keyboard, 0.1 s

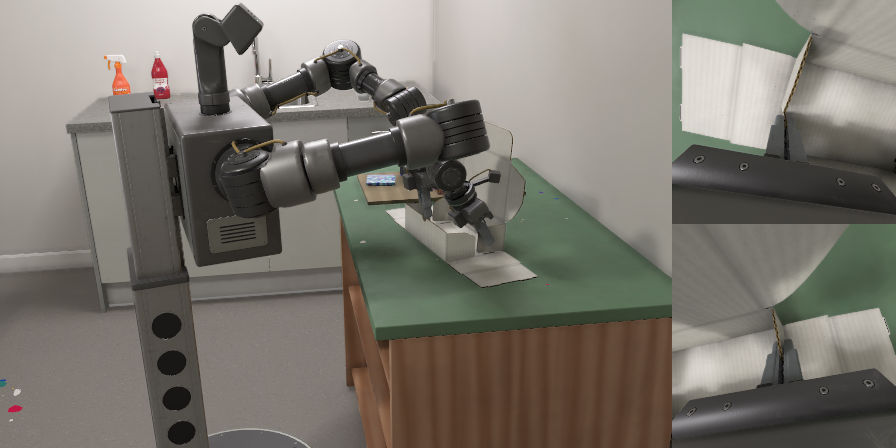R 328 611 1494, 50 85 17, 32 0 -95, 3. L 211 612 1692, 15 99 5, 32 0 -95, 3. Base. Camera 652, -1 35 94, 100 4 0

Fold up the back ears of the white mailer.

R> d1 f4 w1 L> f1
